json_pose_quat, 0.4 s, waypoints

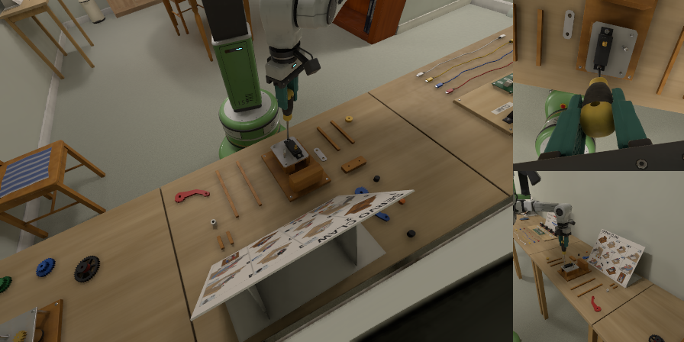R 629 150 236, -1 0 -100, 65 -76 0, 31. Base. Camera 1143 68 648, -58 -6 -81, 11 98 -15
{"arm": {"position": [0.629, 0.150, 0.236], "rotation": [0.001, -0.938, -0.347, 0.002], "gripper": 0.031}, "base": [0.000, 0.000, 0.000]}

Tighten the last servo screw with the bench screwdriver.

{"arm": {"position": [0.630, 0.148, 0.235], "rotation": [-0.002, -0.986, -0.166, 0.000], "gripper": 0.022}}
